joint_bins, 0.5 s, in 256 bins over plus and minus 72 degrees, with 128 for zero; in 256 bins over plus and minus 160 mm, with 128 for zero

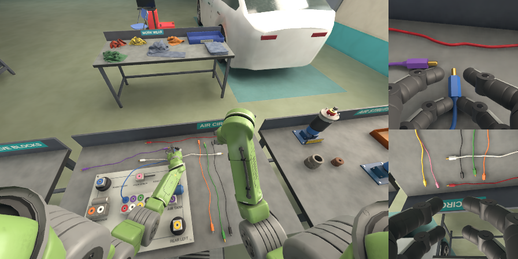R joints -19 -35 82 90 43 -144 -23, 468 -123 384, 47 -7 -88, 1 100 -8, 19, tips 18 -18 147, 18 18 147, -18 17 147, -18 -17 147. L joints -15 -6 26 50 -41 -38 166, 603 163 28, 75 23 -61, 29 -96 -1, 19, tips 18 18 146, 18 -17 147, -18 -7 146, -18 12 147. Torso joints 829. Base. Camera 107 3 890, 63 2 -78, 3 -100 0

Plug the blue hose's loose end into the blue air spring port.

128 128 128 128 128 128 128 40 128 128 128 128 128 128 128 128 128 128 128 128 142 107 158 134 183 118 66 40 128 128 128 128 128 128 128 128 128 128 128 128 128 128 128 128
